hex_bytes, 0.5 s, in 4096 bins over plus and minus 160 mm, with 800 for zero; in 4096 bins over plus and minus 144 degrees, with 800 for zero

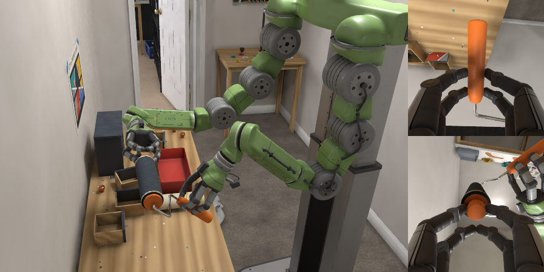R -164 589 970, 25 -1 -97, 96 15 24, 27, tips 19 -21 146, 18 22 146, -18 7 142, -18 -7 142. L -34 698 884, -60 79 -14, 23 0 -97, 21, tips 19 18 145, 18 -19 146, -18 -19 146, -18 18 146. Base. Camera 938, 1 48 88, 100 -1 0

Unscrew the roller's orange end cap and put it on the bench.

8667427FC8037FFB0CAF080079E8008008688058008F683D80070A83D800800800800800800F35800800800800800800800800800800800800800800800
